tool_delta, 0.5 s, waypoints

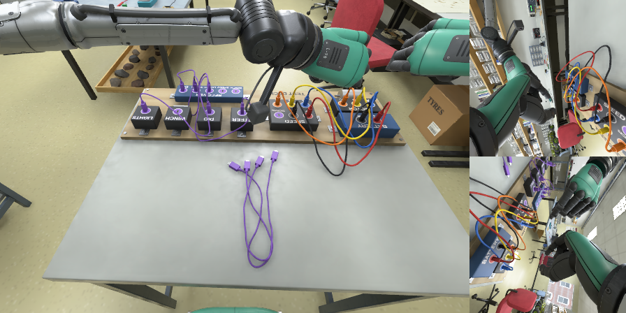R 325 203 383, 24 56 79, -95 -4 31, 13, tips 15 27 124, 15 67 125, 7 43 74, -10 40 66, -21 39 59. L 192 214 372, 38 56 74, -90 3 44, 13, tips 15 -28 124, 15 -67 125, 6 -44 74, -10 -40 66, -21 -39 60. Base. Head 0 40. Camera 398, 0 77 64, 100 0 0

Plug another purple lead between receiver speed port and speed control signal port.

R500501500500500500501t500499500i500500500m500500500r500500500l501500499 L500501500500500500499t500500500i500500499m500500500r500500499l500500500 B447603502 E501500
